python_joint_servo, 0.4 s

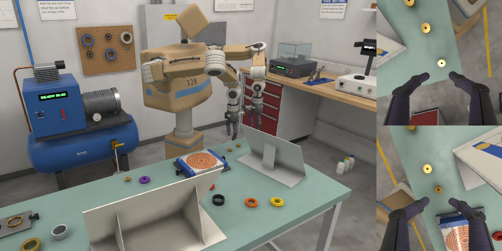R joints 104 -11 -120 94 -56 11 -122, 323 -26 97, 0 0 -100, 73 -68 0, 39, tips 0 -28 146, 0 27 147. L joints 99 12 -115 93 -66 7 128, 388 145 98, 0 0 -100, -73 69 0, 39, tips 0 28 146, 0 -28 146. Torso joints 617. Base. Camera 823 -1199 728, -50 76 -41, 84 54 -1
right.servo_j([1.823, -0.188, -2.103, 1.641, -0.979, 0.201, -2.134])
right.gripper.move(0.039)
right.move_thumb(0.000, -0.028, 0.146)
right.move_index(0.000, 0.027, 0.147)
left.servo_j([1.722, 0.211, -2.010, 1.630, -1.154, 0.118, 2.227])
left.gripper.move(0.039)
left.move_thumb(0.000, 0.028, 0.146)
left.move_index(0.000, -0.028, 0.146)
torso.move(0.617)
base.move(0.000, 0.000, 0.000)

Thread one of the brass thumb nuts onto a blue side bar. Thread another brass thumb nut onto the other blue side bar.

right.servo_j([1.738, -0.217, -2.162, 1.581, -0.943, 0.150, -2.160])
right.move_thumb(0.000, -0.029, 0.146)
right.move_index(0.000, 0.028, 0.147)
left.servo_j([1.661, 0.207, -2.067, 1.624, -1.087, 0.058, 2.225])
left.gripper.move(0.040)
